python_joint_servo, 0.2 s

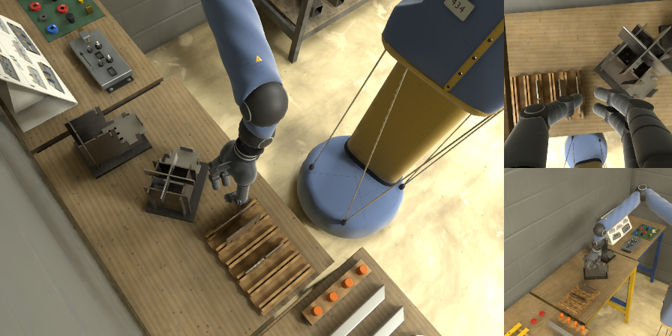R joints 104 35 -116 112 -69 -12 -90, 769 -182 216, 26 -7 -96, -27 -96 -1, 18, tips 0 -21 176, 15 20 178, -15 20 178. Torso joints 867. Base. Camera 1037 78 1187, -34 -24 -91, -70 71 8
arm.servo_j([1.808, 0.611, -2.031, 1.951, -1.200, -0.213, -1.565])
arm.gripper.move(0.018)
arm.move_thumb(0.000, -0.021, 0.176)
arm.move_index(0.015, 0.020, 0.178)
arm.move_middle(-0.015, 0.020, 0.178)
torso.move(0.867)
base.move(0.000, 0.000, 0.000)

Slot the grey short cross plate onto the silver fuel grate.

arm.servo_j([1.774, 0.534, -2.031, 1.919, -1.164, -0.218, -1.643])
arm.move_index(0.015, 0.019, 0.178)
